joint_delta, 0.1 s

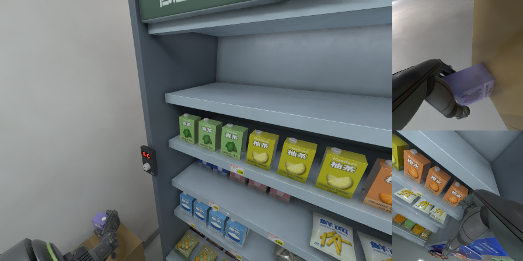R joints 50 71 115 -105 110 -142, 569 -451 1437, 0 0 -100, 100 0 0, 114, tips 18 -13 147, 25 124 148, 5 125 149, -15 125 145, -33 123 122. L joints 6 36 27 -89 -32 74, 361 907 767, -20 92 -34, -98 -22 0, 82, tips 18 -6 148, 25 -107 149, 5 -106 149, -15 -105 145, -33 -105 130. Torso joints 918. Camera 130 55 1682, 74 54 -40, 59 -81 0

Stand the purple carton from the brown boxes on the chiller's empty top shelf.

L507499484483498514497t500499500i501500500m500501500r500501500l499497499
